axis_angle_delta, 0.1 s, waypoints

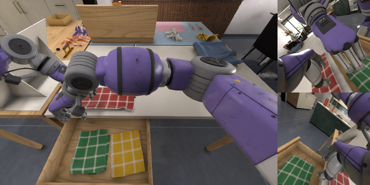R 357 226 902, 1 0 -100, -1 100 0, 44, tips 14 18 124, 21 76 125, 4 76 125, -12 78 122. L 456 226 902, 2 -1 -100, 0 100 -2, 44, tips 15 -17 124, 21 -76 125, 4 -77 125, -12 -77 122. Base. Head 0 50. Camera 179 0 1252, 64 0 -77, 0 -100 0

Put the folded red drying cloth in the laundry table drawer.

right position: 3.0 -0.4 -0.3; rotation: 0.02 -1.00 -0.03 0.8; gripper: 4.8; thumb: 0.1 -0.3 0.0; index: 0.0 0.2 0.0; middle: 0.0 0.2 0.0; ring: 0.0 0.2 0.0
left position: 2.9 -0.4 -0.3; rotation: -0.13 -0.99 -0.09 0.1; gripper: 4.8; thumb: 0.0 0.2 0.0; index: 0.0 -0.2 0.0; middle: 0.0 -0.2 0.0; ring: 0.0 -0.2 0.0
base: 0.0 -0.1 0.0
head: 0.1 -0.2
